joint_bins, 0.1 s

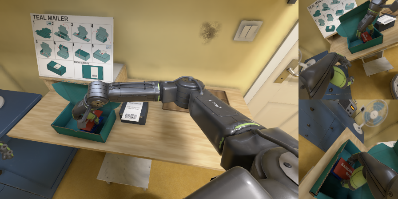R joints 72 18 -81 90 53 -60 20, 523 53 921, 10 -8 -99, 61 79 0, 51, tips 16 14 124, 24 80 125, 7 79 126, -10 43 56, -22 42 51. L joints 117 85 -121 120 93 -47 11, 413 301 996, -8 -16 -98, -91 42 0, 30, tips 14 -25 124, 24 -69 126, 6 -69 125, -10 -40 66, -22 -39 59. Torso joints 443. Base. Head -26 46. Camera 96 -32 1413, 63 -30 -72, -43 -90 0

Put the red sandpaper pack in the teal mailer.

128 128 124 127 127 132 129 97 128 128 128 128 128 128 128 128 128 128 128 128 128 128 128 128 128 128 128 128 128 128 79 128 128 128 128 128 128 128 128 128 128 128 128 128 128 128 128 128 128 128 128 128
